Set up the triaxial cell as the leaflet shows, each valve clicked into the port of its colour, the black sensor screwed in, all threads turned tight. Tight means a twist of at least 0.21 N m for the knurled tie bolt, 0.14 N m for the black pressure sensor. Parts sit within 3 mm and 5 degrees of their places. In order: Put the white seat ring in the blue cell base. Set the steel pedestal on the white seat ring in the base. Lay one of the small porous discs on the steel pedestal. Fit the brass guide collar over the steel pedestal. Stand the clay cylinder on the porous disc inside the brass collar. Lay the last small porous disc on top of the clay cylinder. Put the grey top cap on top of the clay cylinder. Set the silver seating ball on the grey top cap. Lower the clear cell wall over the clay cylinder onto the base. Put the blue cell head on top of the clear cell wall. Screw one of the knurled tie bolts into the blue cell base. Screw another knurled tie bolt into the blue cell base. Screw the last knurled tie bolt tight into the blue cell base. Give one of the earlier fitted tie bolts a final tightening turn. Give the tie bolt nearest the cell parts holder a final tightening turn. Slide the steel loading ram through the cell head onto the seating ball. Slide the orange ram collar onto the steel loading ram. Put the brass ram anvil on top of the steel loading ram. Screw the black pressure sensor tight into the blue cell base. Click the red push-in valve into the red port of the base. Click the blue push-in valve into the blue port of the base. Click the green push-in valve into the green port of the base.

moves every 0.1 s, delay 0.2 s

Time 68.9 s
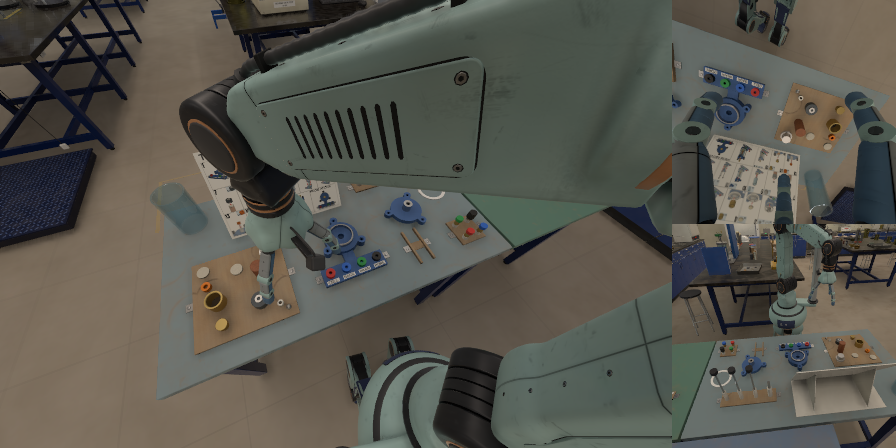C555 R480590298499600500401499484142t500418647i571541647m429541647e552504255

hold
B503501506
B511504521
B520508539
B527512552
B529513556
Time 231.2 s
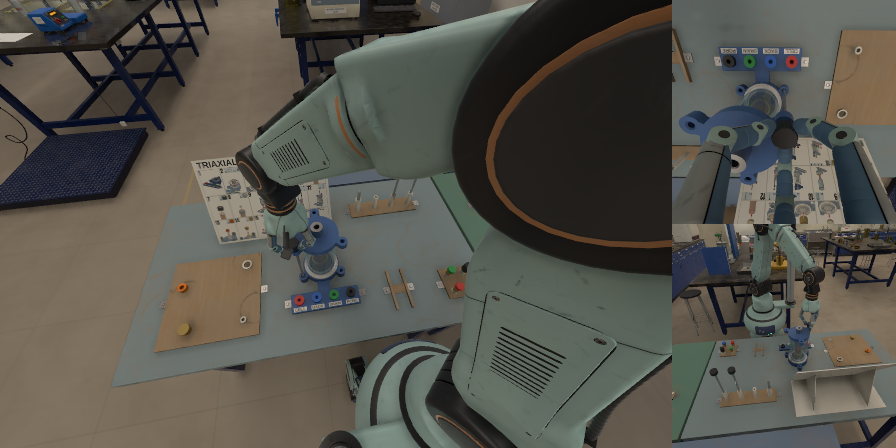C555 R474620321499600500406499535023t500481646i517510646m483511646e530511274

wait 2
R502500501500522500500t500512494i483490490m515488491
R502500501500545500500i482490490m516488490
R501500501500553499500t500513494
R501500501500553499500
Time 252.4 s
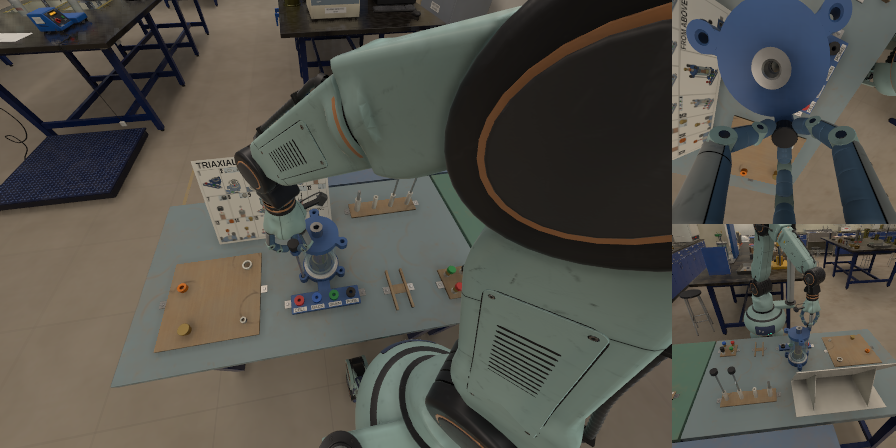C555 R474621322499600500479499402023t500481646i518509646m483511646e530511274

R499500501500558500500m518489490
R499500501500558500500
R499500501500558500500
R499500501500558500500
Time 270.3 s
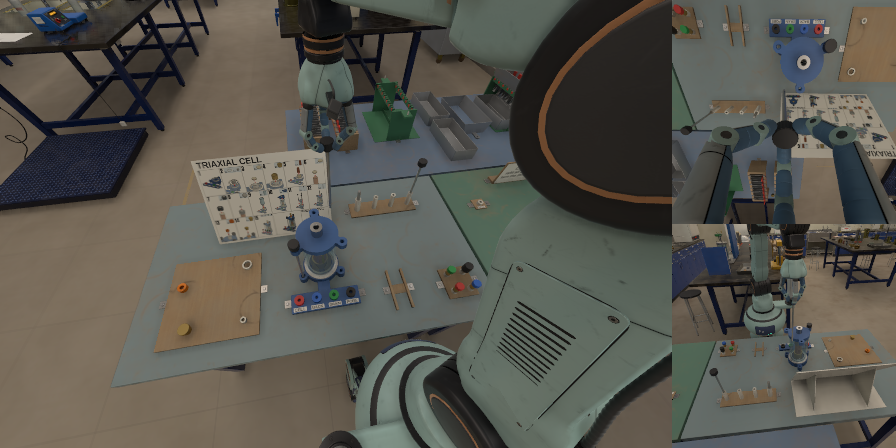C555 R492568350500600501406499534023t500482646i518510646m482510646e538509275

R492505495
R498507499
R500506500
R500504500
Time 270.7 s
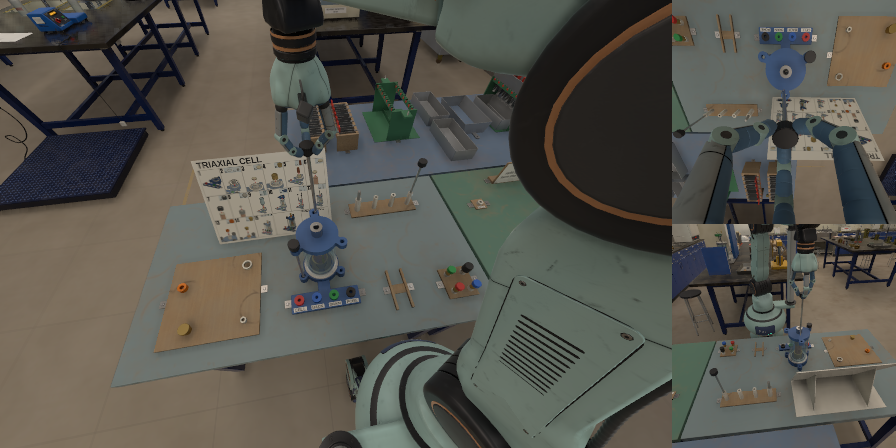C555 R486567345499600501406499534023t500482646i518510646m482510646e537509274

hold
hold
hold
R500500501
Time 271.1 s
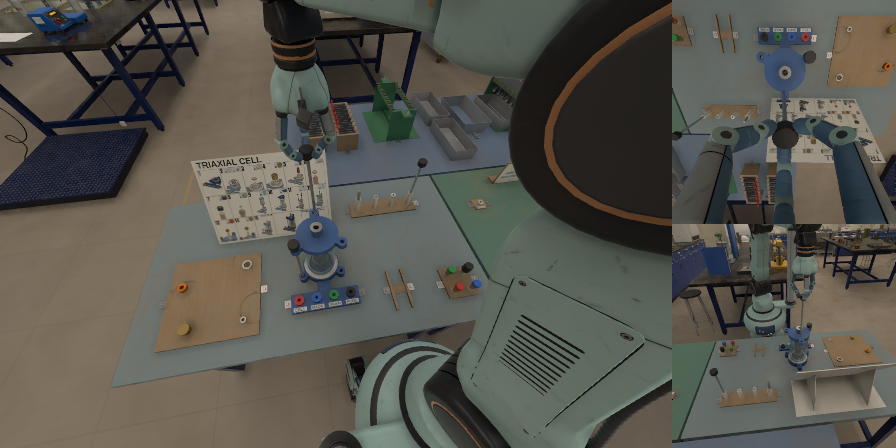C555 R486569345499600501406499534023t500482646i518510646m482510646e537509274

R500500503
R499501505499501500500
R499501505
R499501505
R499501505
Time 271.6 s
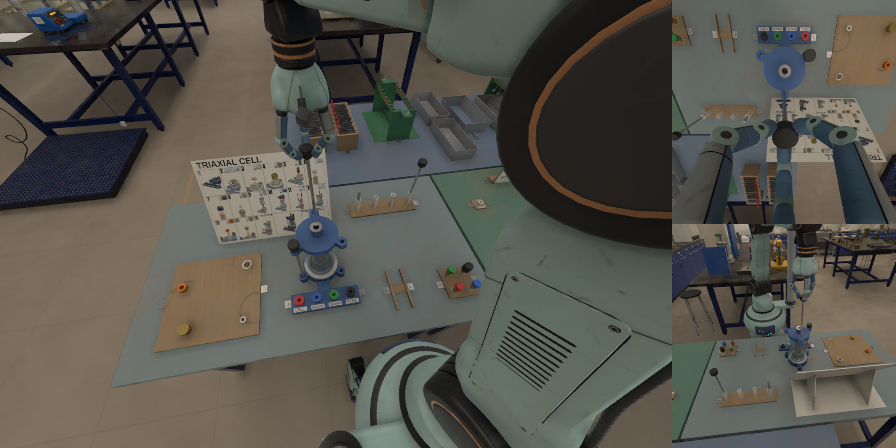C555 R486569347499600500406499535023t500482646i518510646m482510646e536510276

R499501505i484492491m516490491
R499501505
R499501505500500501500
R499501505
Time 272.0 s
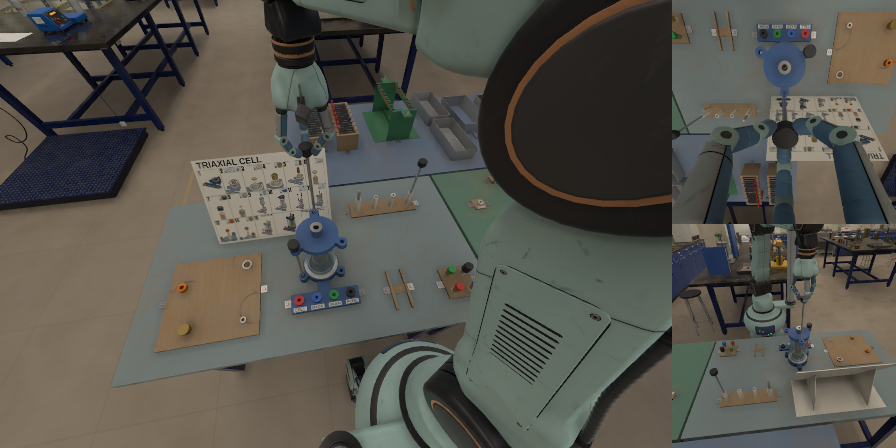C555 R485570349499600500406499535023t500482646i517510646m482510646e535511278

R499502504
R499503502
R500503500
R500504499
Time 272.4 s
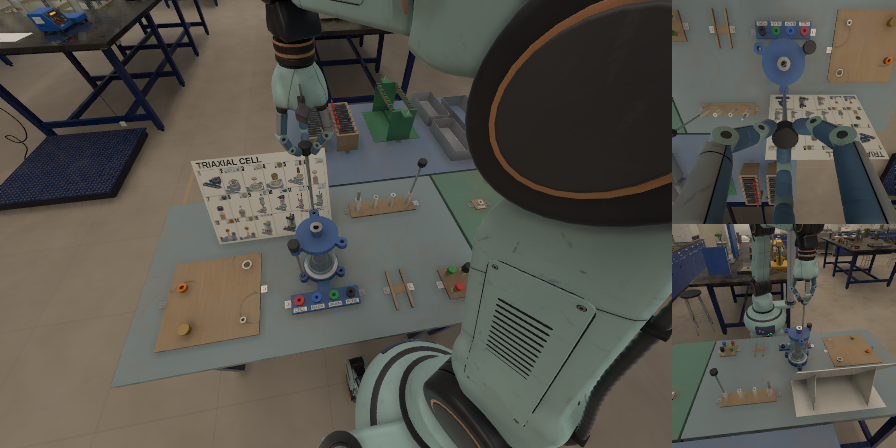C555 R485571351498600500406499535023t500482646i517510646m482510646e535511279

R500504500
R500504500
R500504500
R500504500
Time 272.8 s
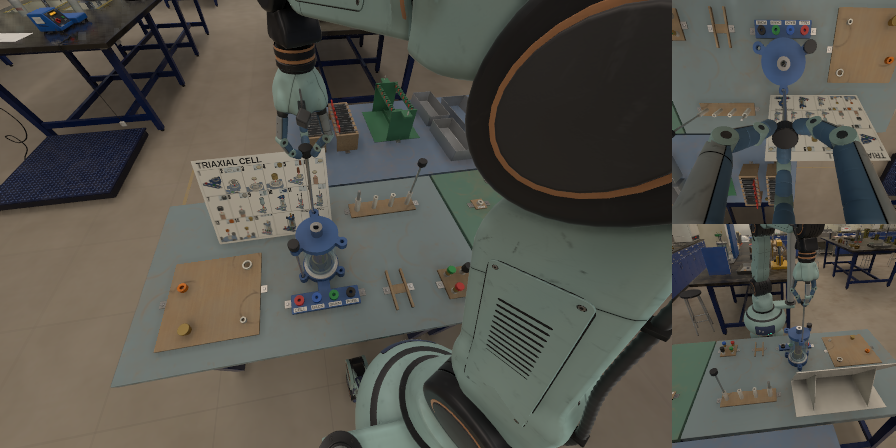C555 R485573351498600500406498535023t500482646i517510646m482510646e535511279

R500503500
R500502500
hold
hold
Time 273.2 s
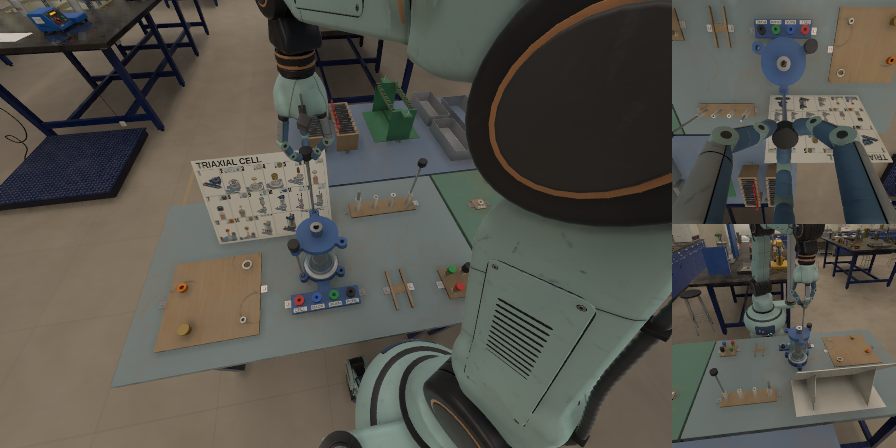C555 R485574351498600500406498535023t500482646i517510646m482510646e535511279

hold
hold
hold
hold
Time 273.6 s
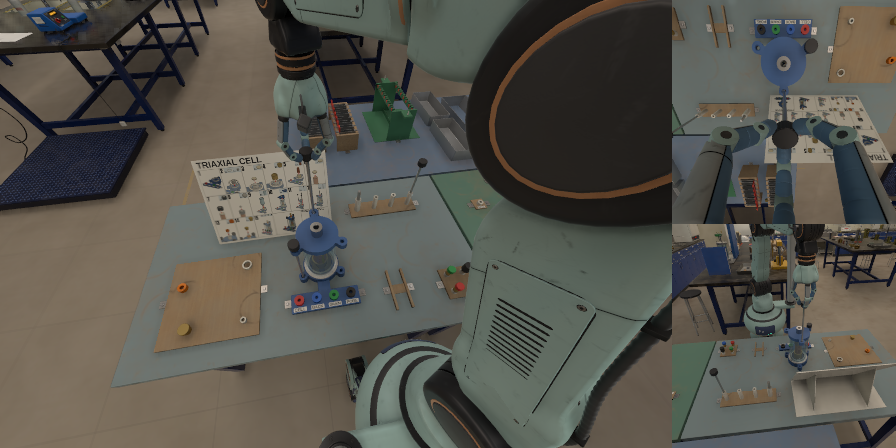C555 R485574351498600500406498535023t500482646i517510646m482510646e535511279

hold
R500508500
R501518500
R501531499
R500541499
R500547500
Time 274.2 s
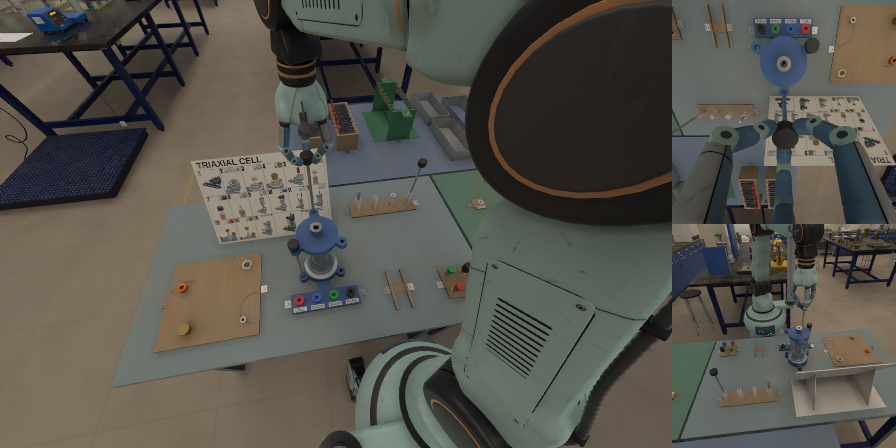C555 R485580351498600500406498535023t500482646i517510646m482510646e535511279

R501550500
R501550500
R501546500
R501536499
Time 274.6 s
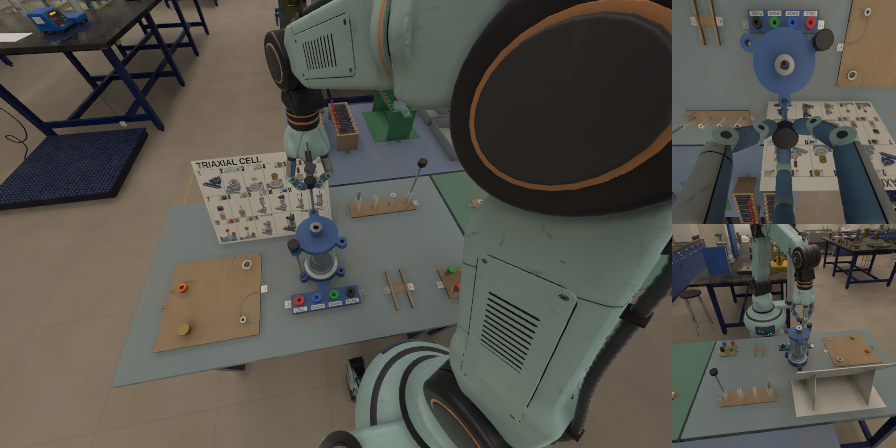C555 R485601351498600500406499535023t500482646i517510646m482510646e532513283

R500525499
R500516500
R500509500
R500504500
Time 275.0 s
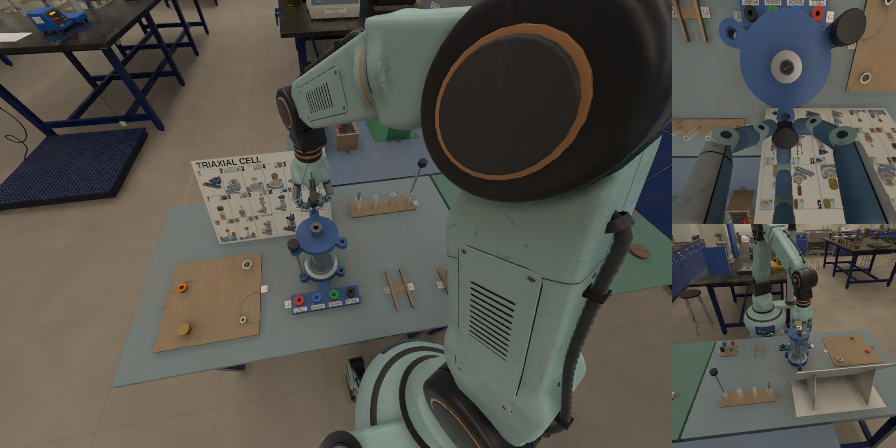C555 R485616351498600500406499535023t500482646i517510646m482510646e530515286

hold
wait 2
Rt500512495i484492492m517490491
R500500500
R499501500
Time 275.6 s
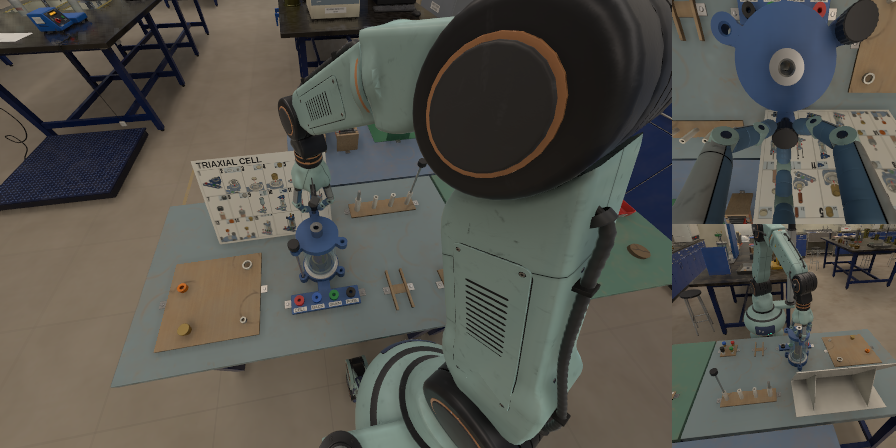C555 R485617351498600500406498535023t500482646i517510646m482510646e530516287

R499503500
R500504500
R501505500
R500505500
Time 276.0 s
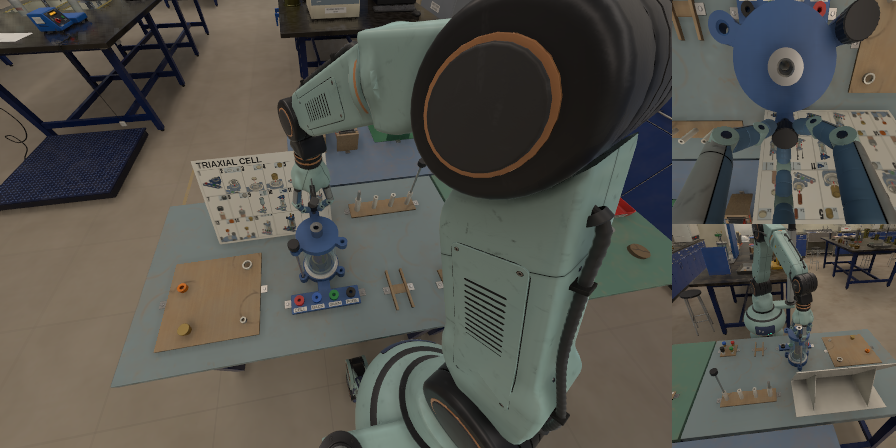C555 R485618351498600500406499535023t500482646i517510646m482510646e530516287

R500504500
R500503500
hold
hold
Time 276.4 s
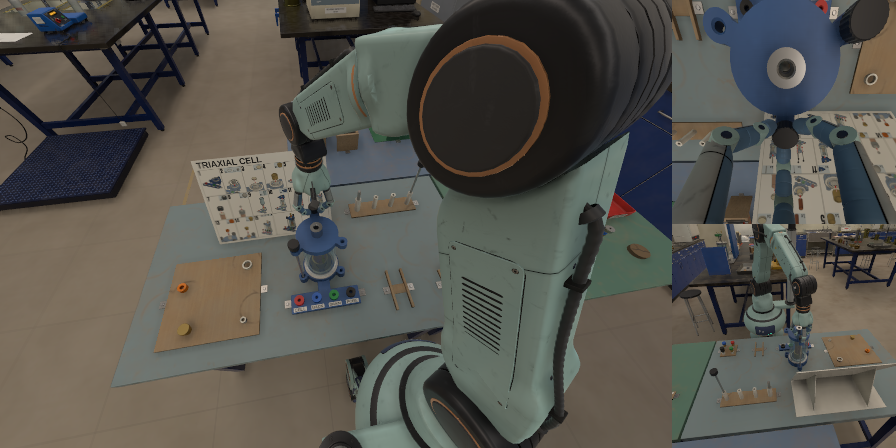C555 R485620351498600500406498535023t500482646i518510646m482510646e529516288

R500501500500524500500t500513494i482491490m519490490
R500501500500548500500i481490490
R500502499499557500500t500514493m519489489
R499502499499558500500
R499501500500558500500
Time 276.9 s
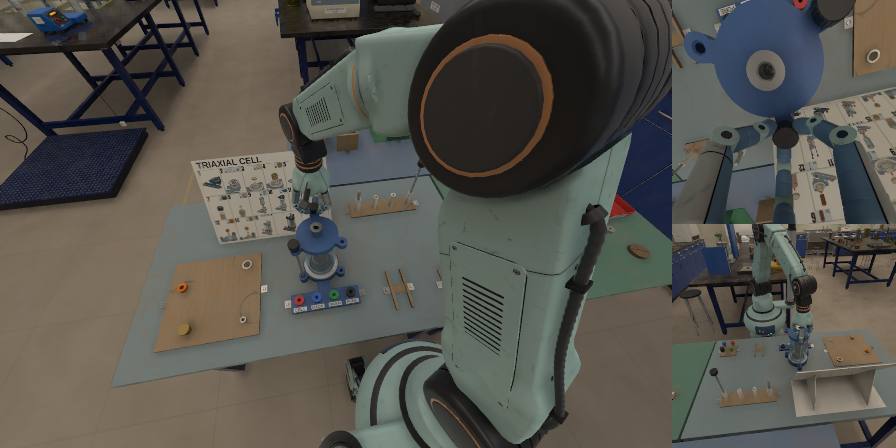C555 R485620351498600500431498573023t500482646i518509646m483510646e530516287

R499501500500558500500
R499501500500558500500
R499501500500558500500
R499501500500557500500i480492490
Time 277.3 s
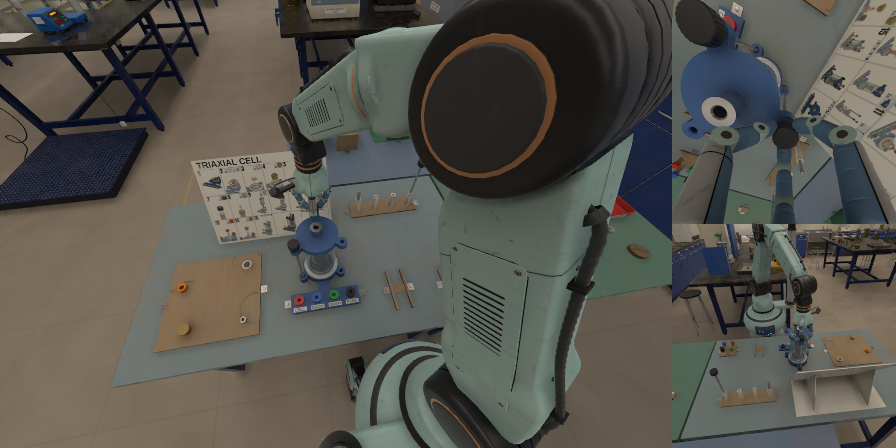C555 R485620350498600501512499599023t500482646i518509646m483510646e529516287

R499501501500558500500
R500501501500558500500
R500501501500557500500
R500501501499558500500
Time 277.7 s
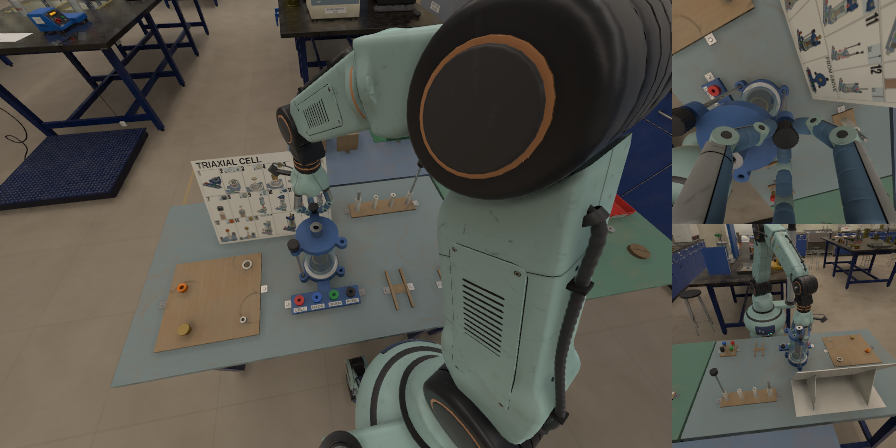C555 R484620351499600502583500556023t500482646i518510646m483510646e529516287

R500501501499558500500
R500501501500558500500
R501501501500554499500
R501501500500533499500
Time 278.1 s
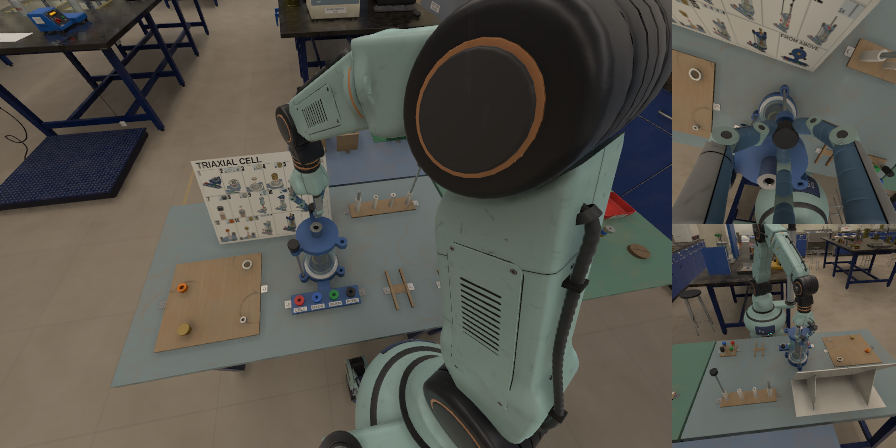C555 R484620351499600501596501472023t500483646i518510646m483510646e529517288

R500501500500512500500
hold
hold
R500500500
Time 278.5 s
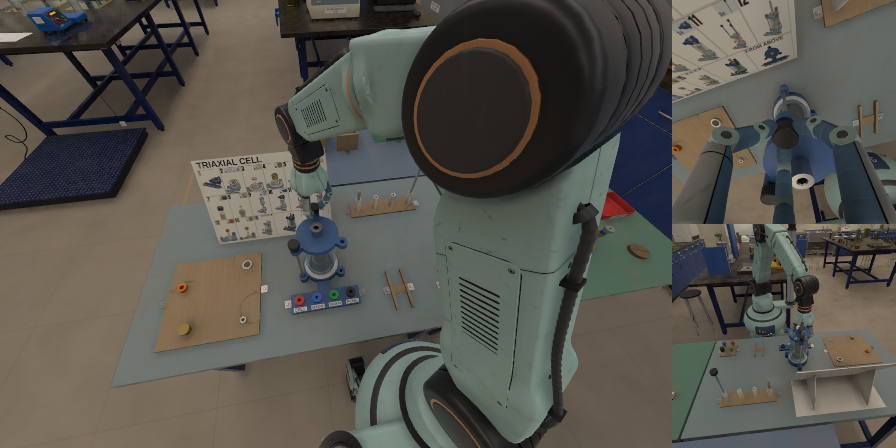C555 R484620351500600501577501436023t500483646i518510646m483510646e529517288

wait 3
R500501500500497500500t500508496i487495494m512493494
R500501500500490500500t500501499i498499499m502499499
R501501500500471500500t500498500i502501500m499501500
R501501500499452501500t500497500i503501500m498502500
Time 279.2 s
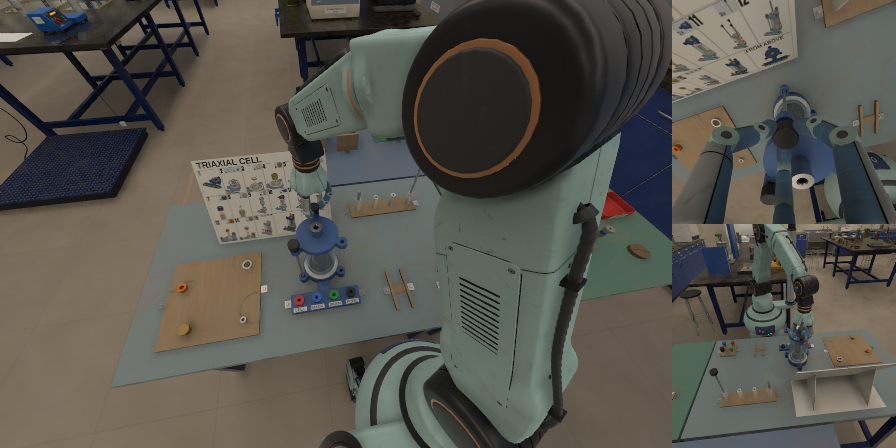C555 R484620351500600501579501439023t500482646i518510646m482510646e529517288

R501500500499443501500t500496500i504502500m497503500
R501499501500442500500m498502500
R501499501501442500500t500497500i501500500
R500500500500441500500
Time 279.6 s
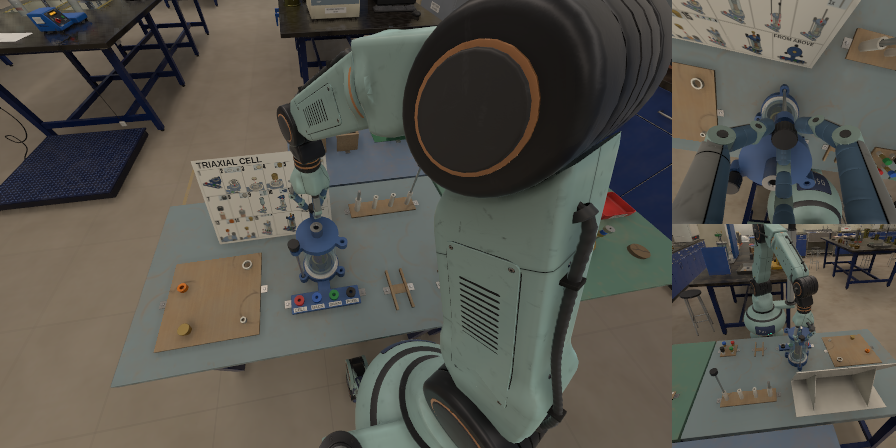C555 R485620351499600500600501505031t500478646i521512646m479512646e529517288

R500500500500442500500t500498500i500500501
R500500500500442500500
R500500500500443500500i500501500
R500500500500441500500
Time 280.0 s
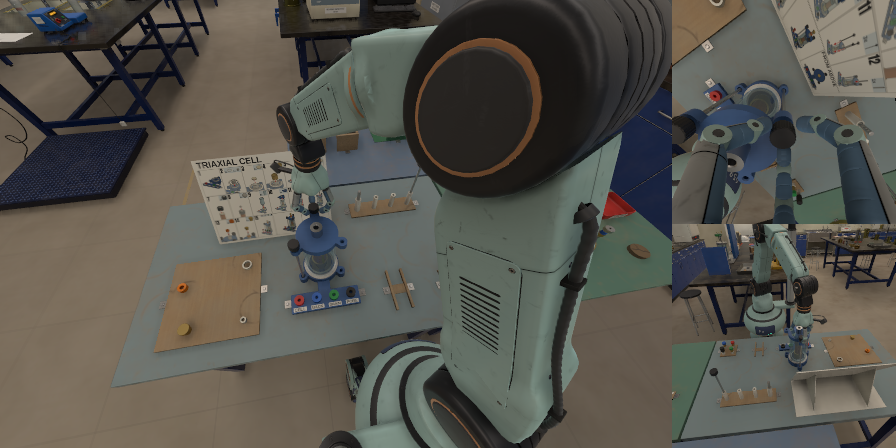C555 R485620351499600501560500580034t500475646i522512647m478512646e529517288

R500500500500442500500
R500500500500442500500
R500500500500443500500
R500500500500443500500
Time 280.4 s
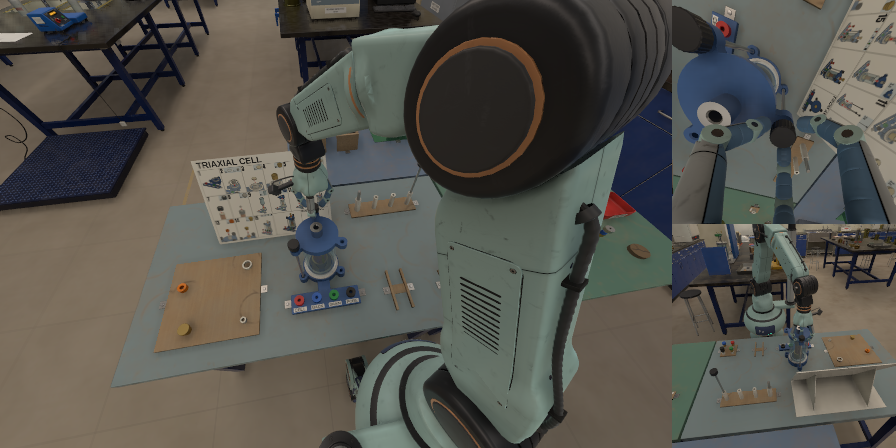C555 R485620351499600501477499597035t500475646i522513646m478512646e529517288

R500500500500442500500
R500500500500442500500
R500500500500441500500
R500500500500442500500
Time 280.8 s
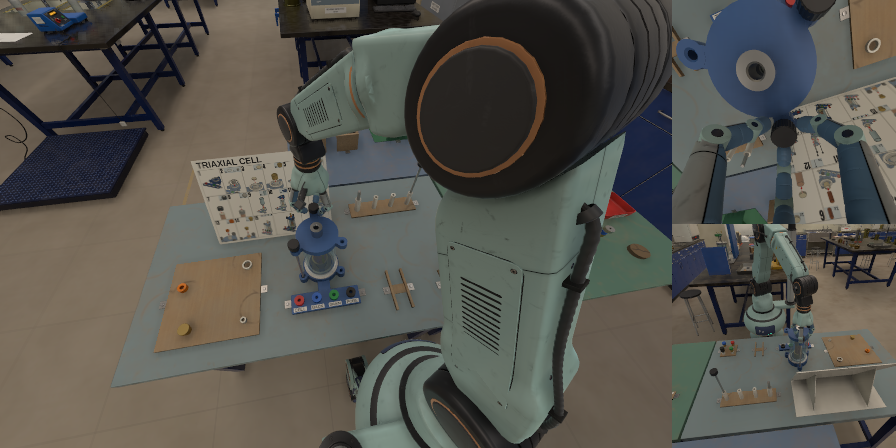C555 R485620351499600501411499545035t500475646i522513646m478512646e529517288

R500500500500442500500
R500500500500442500500
R500500500500443500500
R500500500500443500500
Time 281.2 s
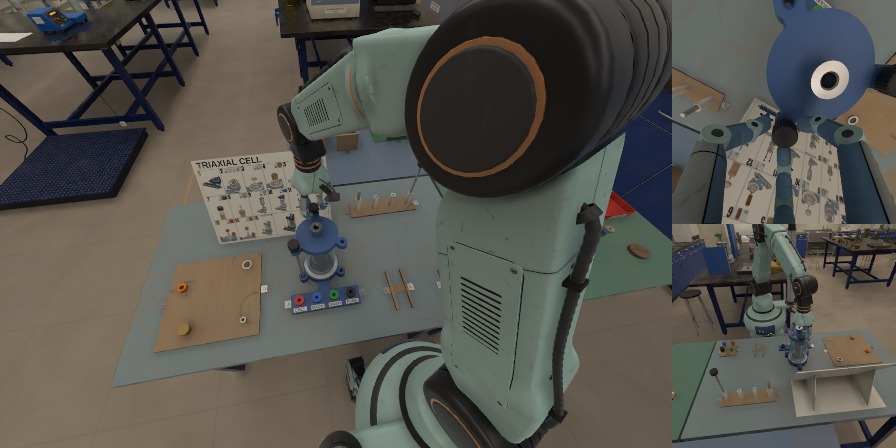C555 R485620351499600500408499460035t500475646i522513646m478512646e529517288

R500500500500442500500
R500500500500441500500
R500500500500443500500
R500500500500447500500
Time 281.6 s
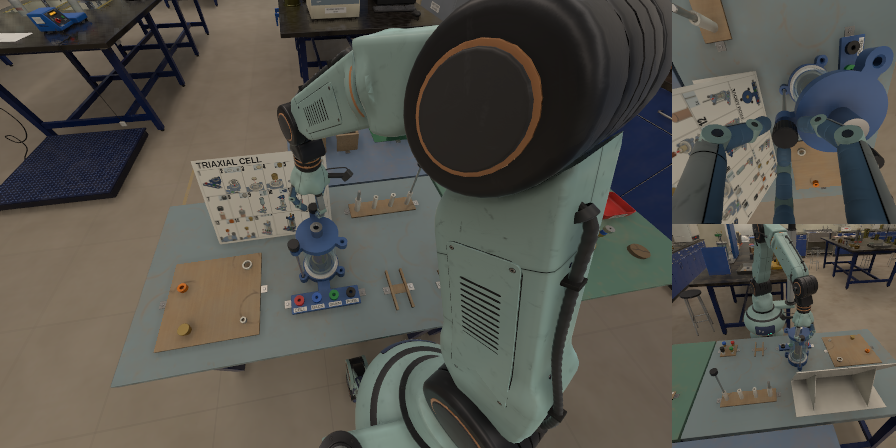C555 R485620351499600500472500404035t500475646i522513646m478512646e529517288

R500500500500467500500
R500500500500488501500
hold
R500500500501500500500
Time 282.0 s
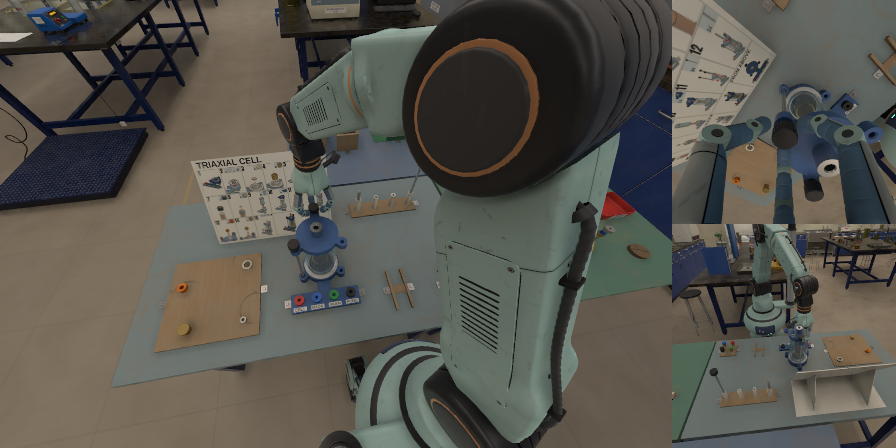C555 R485620351499600500533500406035t500475646i522513646m478512646e529517288

hold
R500500500500500500500
hold
Rt500504500i496498500m504498500
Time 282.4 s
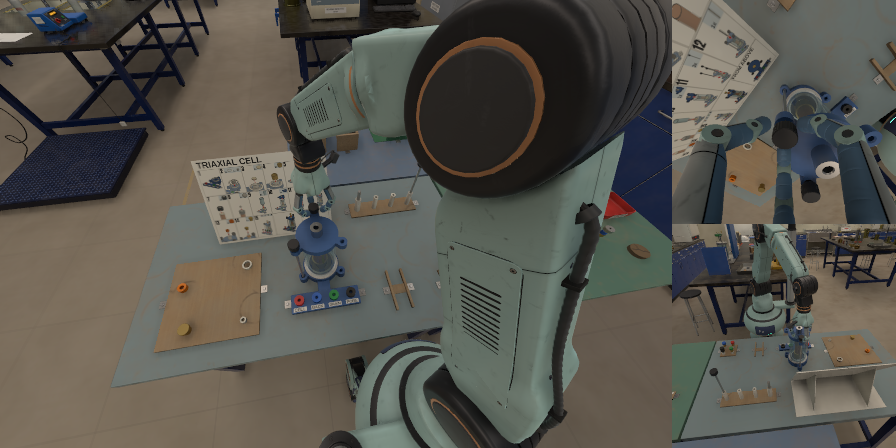C555 R485620351499600501533501406035t500475646i522513646m478512646e529517288

hold
Rt500504500i496498500m504498500
Rt500504500i496497500m499500500
Rt500504500i500499500m499500500
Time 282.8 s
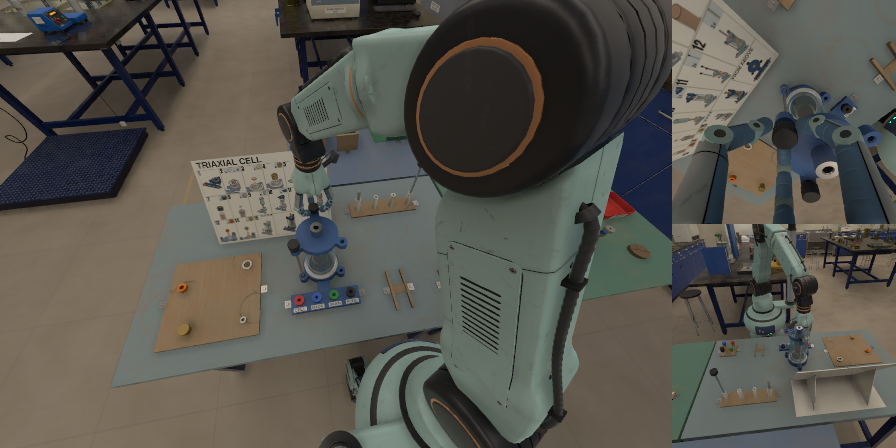C555 R485620351499600500533501406029t500478646i519511646m480511647e529517288

Rt500502500i501500500
Rt500504498i492496497m509495497
Rt500510495i484491492m516491493
R500500500500504500500
R500500500500524500500i486492493
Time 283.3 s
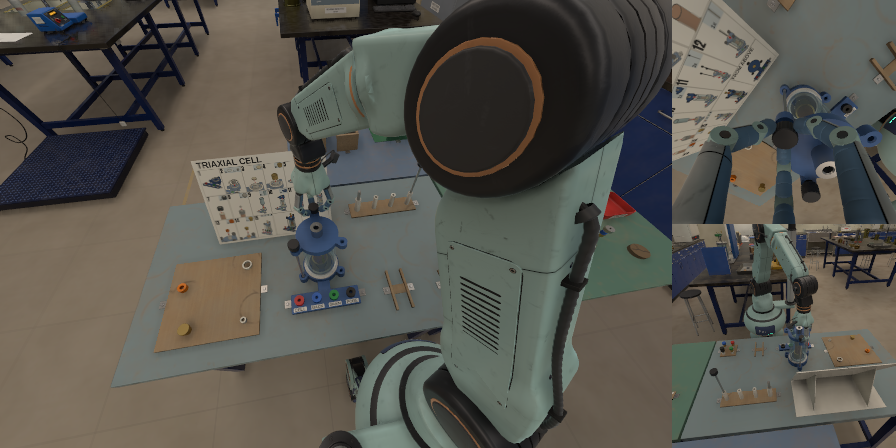C555 R485620351499600500533501406024t500481646i517510646m481510646e529517288

R500500500500546500500i486493493m513493494
R500500500500556500500
R500500500500559500500t500510496i484493492m514491493
R500500500500558500500t500512494i482492490m516490491
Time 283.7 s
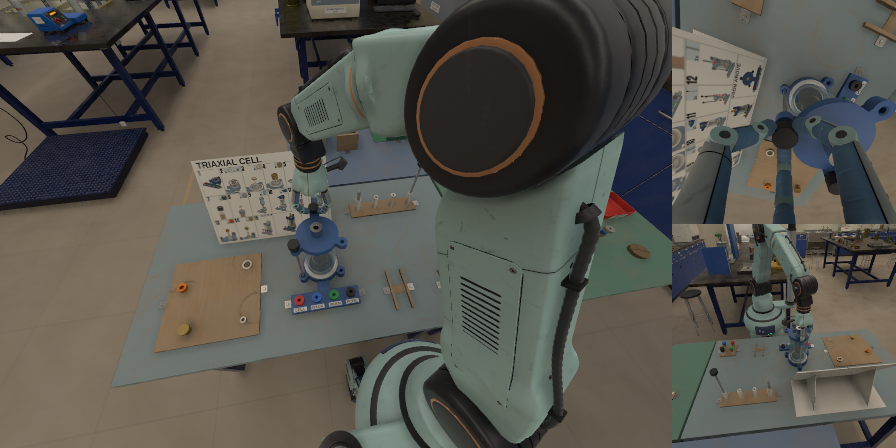C555 R485620351499600501476500403023t500482646i518509646m482511646e529517288

R499500501499558500500t500513494i480491489m518489490
R499500501499558500500
R499500501500559500500
R499500501500559500500m517489491
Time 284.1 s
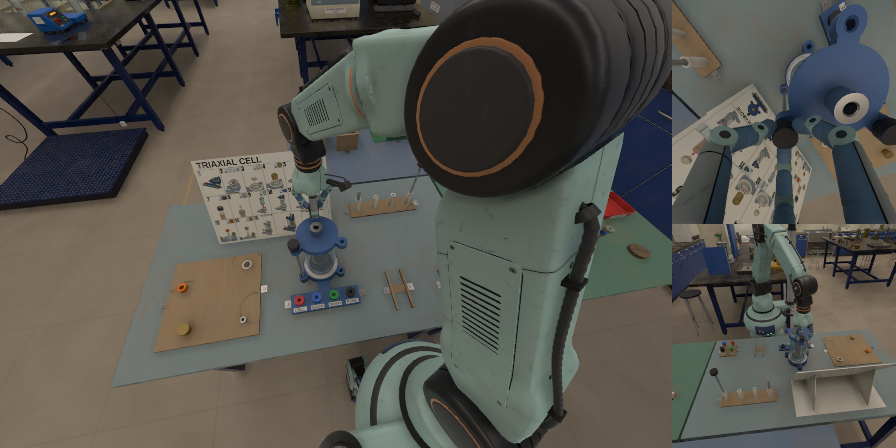C555 R485620351499600500410499456023t500482646i518509646m483510646e529517288

R499500501500559500500
R500500501500558500500
R500500501500559500500
R500500502500559500500
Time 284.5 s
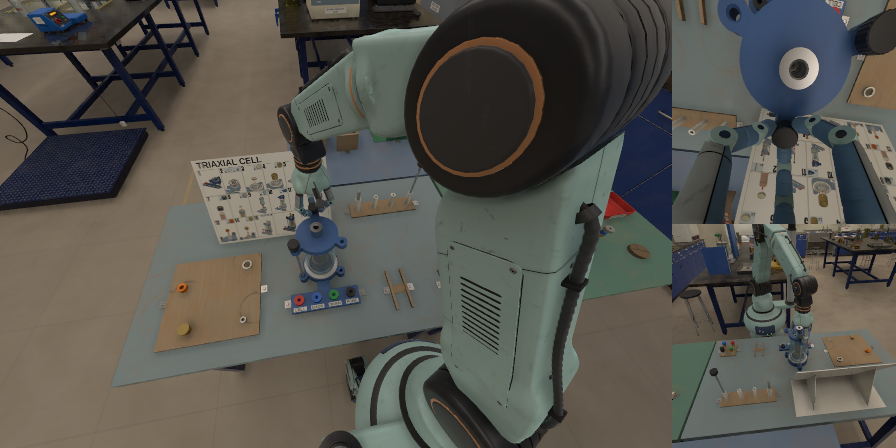C555 R485620351499600501409499541023t500482646i518508646m483510646e529517288

R500500502500559500500t500514493i479493489m516490491
R500500502500559500500
R500500502500558500500
R500500502500558500500
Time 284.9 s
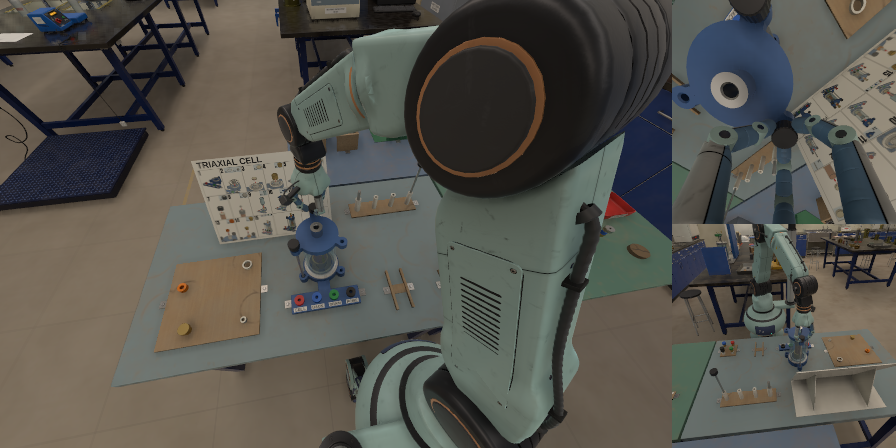C555 R485620351499600500475499597023t500481646i518508646m483510646e529517288

R500500502500558500500
R501500502500558500500
R501500502500559500500
R501500501500559500500
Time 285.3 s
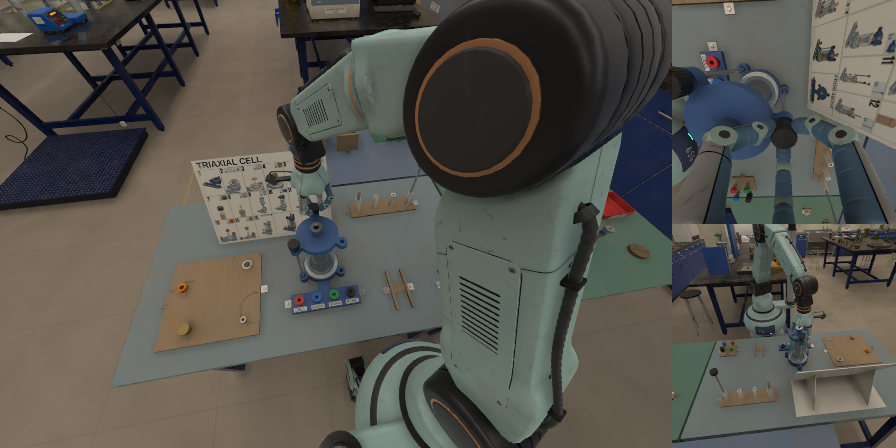C555 R485621351499600500558500581023t500481646i517508646m482509646e529517288

R501500501500558500500
R501500501500558499500
R501500501500559499500
R501500501500559500500
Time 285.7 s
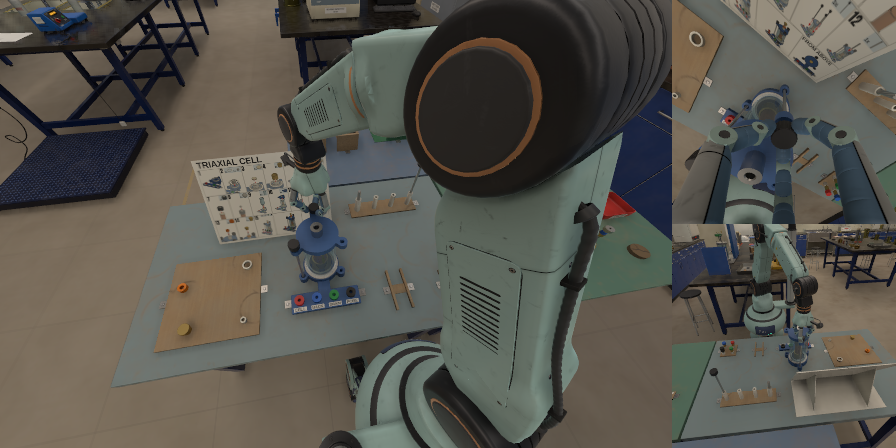C555 R485621351499600500600501507023t500481646i517509646m482509646e529517288

R501500501500556500500
R501500500500535500500
hold
Rt501511495i483494492m515492492
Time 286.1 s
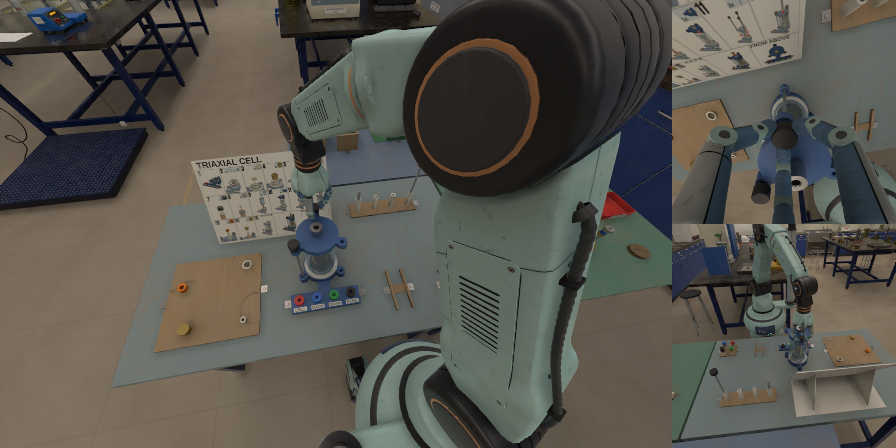C555 R485621351499600500579501438023t500482646i517509646m482509646e529517288

Rt501513494i482493491m517491491
Rt501510495i485494493m514493493
R501500500500497499500t500504499i495498498m505497498
R501500500500490499500t500499500i501500500m499500500
R500500500500471500500t500497500i503502500m498502500
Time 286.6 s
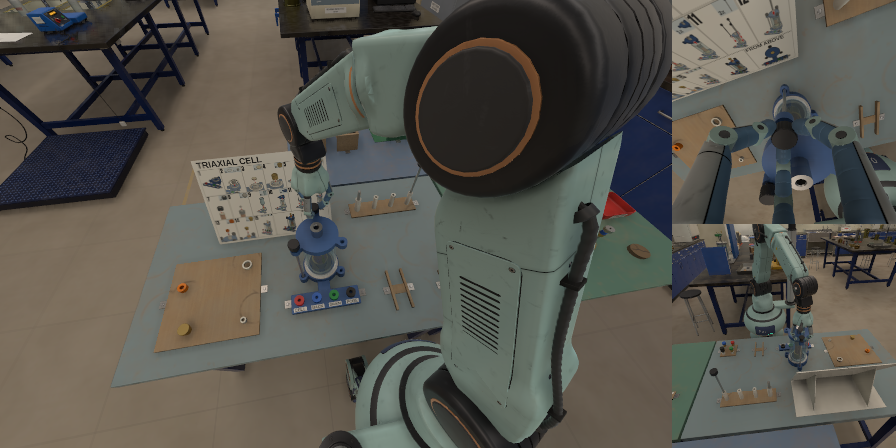C555 R485621351499600500579501438024t500481646i517509646m481509646e529517288

R500499500501453500500t500497500i503502500m498503500
R501499501501444500500
R501499501500443500500m499501500
R500500500500443500500i501500500
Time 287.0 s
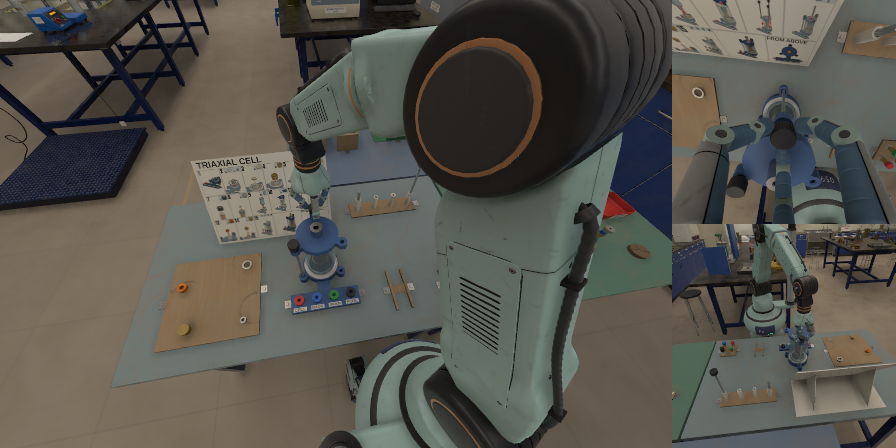C555 R485620351500600501600501495031t500477646i520512646m479512647e529517288

R500500500500443500500t500500499
R500500500500443500500t500500499
R500500500500442500500
R500500500500442500500
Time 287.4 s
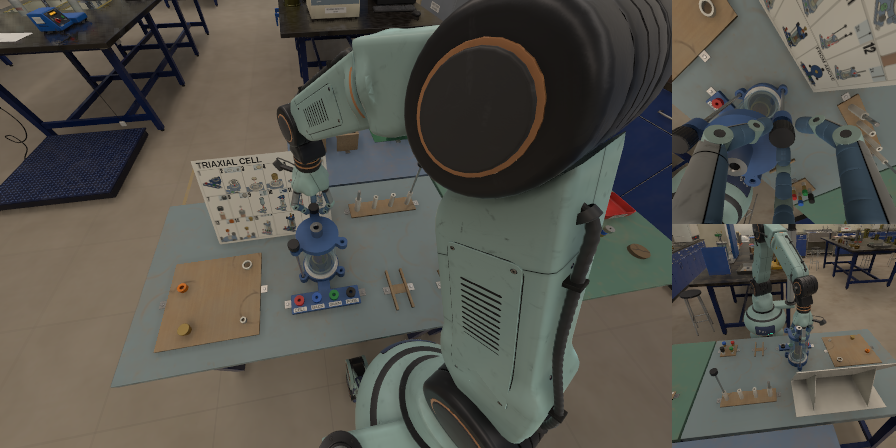C555 R485620351499600501569500573032t500476646i521512646m478512647e529517288

R500500500500442500500
R500500500500442500500
R500500501500442500500
R500500501499442500500
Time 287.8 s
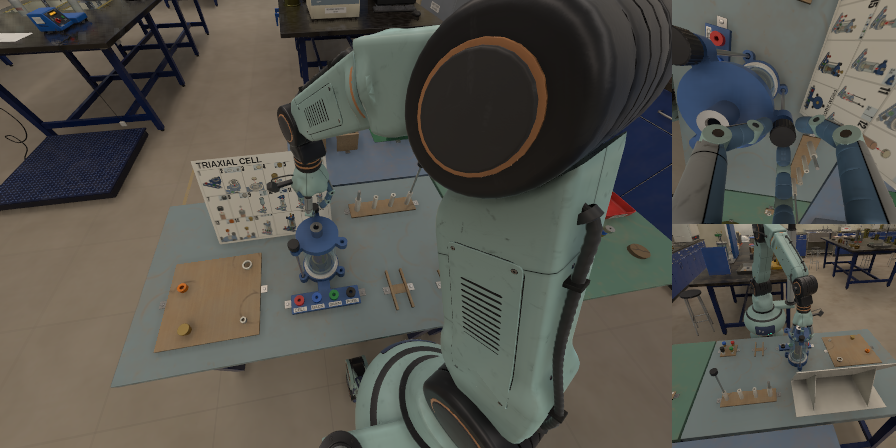C555 R485620351499600501489499599032t500476646i521512646m478512647e529516288

R500500500499442500500
R500500500500443500500
R500500500500442500500
R500500500500442500500t500499501
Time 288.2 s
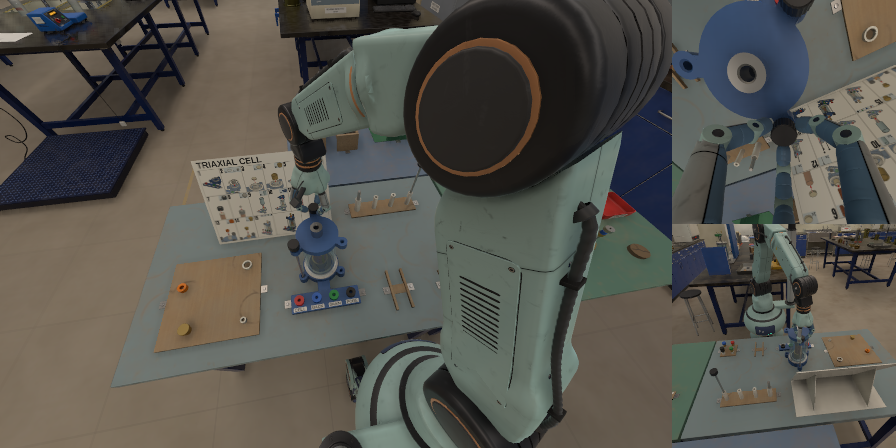C555 R485620351499600500417499556032t500477646i521512646m478512647e529517288

R500500500500442501500
R500500500500442501500
R500500499500443500500
R500500499500442500500
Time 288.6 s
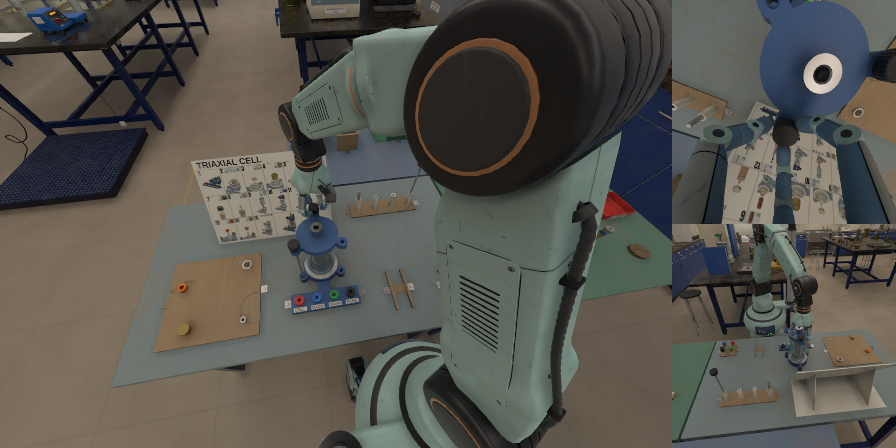C555 R485620351498600500404498472033t500476646i521512646m478512647e529517288

R500500500501442500500
R500500501501443500500i501501500
R500500500500443500500t500499500m500501500
R500500500500442500500
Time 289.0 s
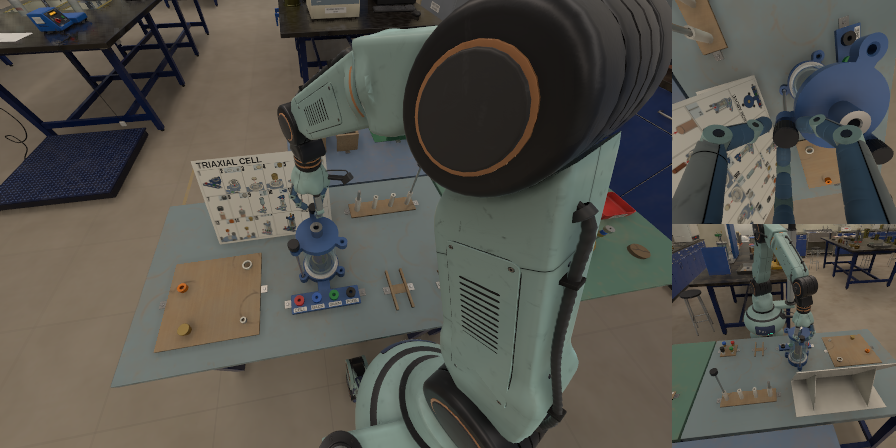C555 R485620351499600500460500408033t500476646i521512646m478512647e529517288

R500500500500446500500
R500500500500466500500
R500500500500488500500
hold
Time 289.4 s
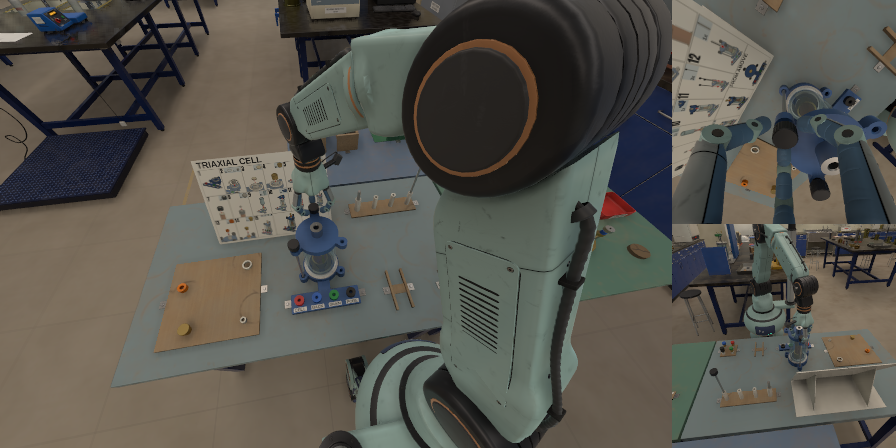C555 R485620351500600500530500405035t500475647i522513646m478513647e529517288

hold
Rt500505500i496498500m504497500
hold
Rt500505500i496498500m504497500
Rt500505500i496498500m500500499
